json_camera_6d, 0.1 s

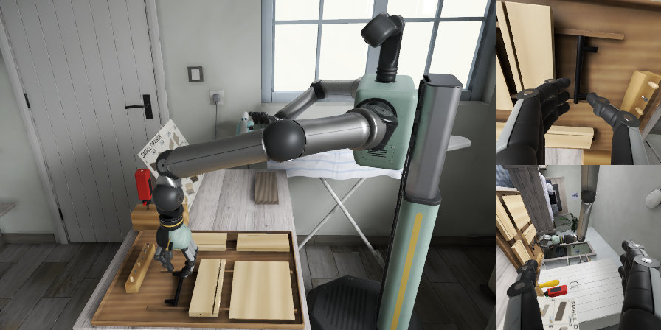R 37 -123 1289, -23 27 -94, -1 -96 -27, 126, tips 0 -75 145, 23 74 147, 0 74 147, -23 74 147. L -195 285 942, 2 89 45, -100 0 3, 26, tips 0 22 145, 23 -21 147, 0 -21 147, -23 -21 147. Base. Camera 725, -2 -91 -42
{"right": {"position": [0.037, -0.123, 1.289], "rotation": [0.974, 0.051, -0.222, -0.012, -0.963, -0.270], "gripper": 0.126, "thumb": [0.000, -0.075, 0.145], "index": [0.023, 0.074, 0.147], "middle": [0.000, 0.074, 0.147], "ring": [-0.023, 0.074, 0.147]}, "left": {"position": [-0.195, 0.285, 0.942], "rotation": [-0.027, 0.452, -0.892, -1.000, 0.001, 0.031], "gripper": 0.026, "thumb": [0.000, 0.022, 0.145], "index": [0.023, -0.021, 0.147], "middle": [0.000, -0.021, 0.147], "ring": [-0.023, -0.021, 0.147]}, "base": [0.000, 0.000, 0.000]}

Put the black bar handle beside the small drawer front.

{"right": {"position": [0.034, -0.097, 1.280], "rotation": [0.979, 0.046, -0.197, -0.021, -0.945, -0.327], "gripper": 0.126, "thumb": [0.000, -0.075, 0.145], "index": [0.023, 0.074, 0.147], "middle": [0.000, 0.074, 0.147], "ring": [-0.023, 0.074, 0.147]}, "left": {"position": [-0.195, 0.285, 0.943], "rotation": [-0.027, 0.452, -0.892, -1.000, 0.001, 0.031], "gripper": 0.026, "thumb": [0.000, 0.022, 0.145], "index": [0.023, -0.021, 0.147], "middle": [0.000, -0.021, 0.147], "ring": [-0.023, -0.021, 0.147]}, "base": [0.000, 0.000, 0.000]}
